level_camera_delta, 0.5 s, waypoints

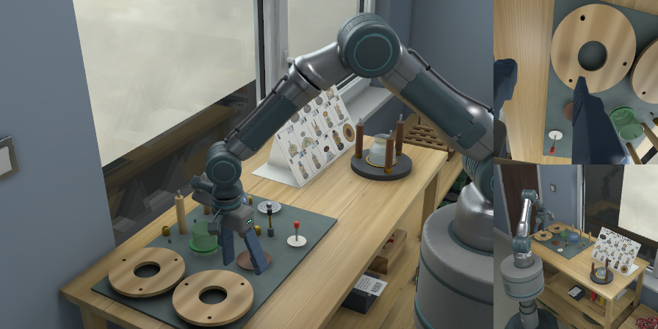R -72 823 1116, 0 100 1, -79 0 62, 80. Base. Camera 946, -2 46 89, 100 4 0

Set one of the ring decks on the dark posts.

R473549470499489501500
